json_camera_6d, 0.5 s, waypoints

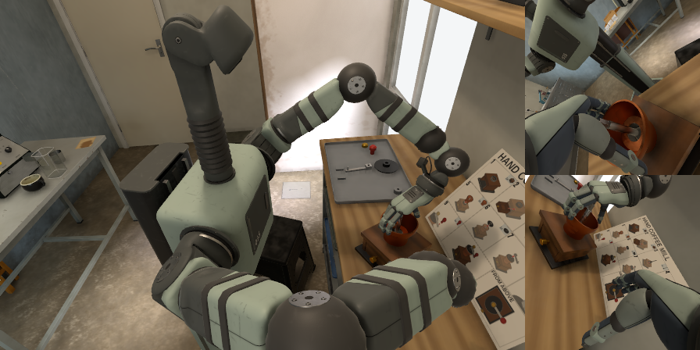R 369 250 603, 13 79 60, 76 -47 45, 81, tips 13 -10 103, 18 89 104, 3 90 105, -11 90 102. L 369 126 794, 11 80 59, 96 -24 13, 81, tips 15 17 101, 15 -93 102, 2 -91 105, -11 -86 103. Base. Camera 780, -12 -79 -61
{"right": {"position": [0.369, 0.250, 0.603], "rotation": [-0.632, -0.404, 0.662, 0.764, -0.466, 0.445], "gripper": 0.081, "thumb": [0.013, -0.010, 0.103], "index": [0.018, 0.089, 0.104], "middle": [0.003, 0.090, 0.105], "ring": [-0.011, 0.090, 0.102]}, "left": {"position": [0.369, 0.126, 0.794], "rotation": [-0.247, -0.555, 0.794, 0.962, -0.238, 0.133], "gripper": 0.081, "thumb": [0.015, 0.017, 0.101], "index": [0.015, -0.093, 0.102], "middle": [0.002, -0.091, 0.105], "ring": [-0.011, -0.086, 0.103]}, "base": [0.000, 0.000, 0.000]}

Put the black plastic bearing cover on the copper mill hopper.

{"right": {"position": [0.370, 0.250, 0.603], "rotation": [-0.632, -0.403, 0.662, 0.764, -0.466, 0.446], "gripper": 0.081, "thumb": [0.013, -0.010, 0.103], "index": [0.018, 0.089, 0.104], "middle": [0.003, 0.090, 0.105], "ring": [-0.011, 0.090, 0.102]}, "left": {"position": [0.366, 0.101, 0.775], "rotation": [-0.245, -0.555, 0.795, 0.962, -0.238, 0.131], "gripper": 0.081, "thumb": [0.014, 0.022, 0.098], "index": [0.018, -0.101, 0.097], "middle": [0.003, -0.100, 0.099], "ring": [-0.011, -0.100, 0.097]}, "base": [0.000, 0.000, 0.000]}
